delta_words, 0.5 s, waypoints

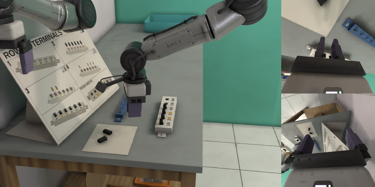R -321 254 714, 0 100 0, -99 0 17, 94. L -31 460 863, -4 100 3, -16 -4 99, 22. Camera 519, -1 42 91, 100 2 0

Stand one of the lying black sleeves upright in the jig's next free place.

R right 0 tipaway 0 L left 58 down 19 near 48 tipnear 1 cw 42 tipleft 3
